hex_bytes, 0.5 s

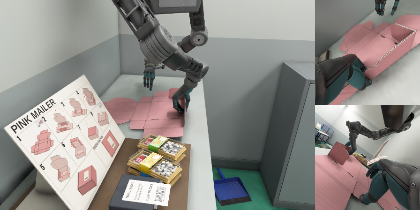R -35 491 1380, -5 84 -53, -6 -54 -84, 59, tips 15 10 124, 21 83 125, 4 85 125, -12 85 121. L 136 510 1109, 24 97 -5, 96 -24 -16, 0, tips 16 -39 123, 20 -52 124, 4 -53 124, -12 -51 122. Base. Camera 1358, 1 40 92, 100 -1 0

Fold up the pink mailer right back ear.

8017798B565E7A088A6948007EA8008008008008007F180080080080080A9155827D7802802FFF81378D7B37FA8567CC7FA8227ED7F07EE807800800800
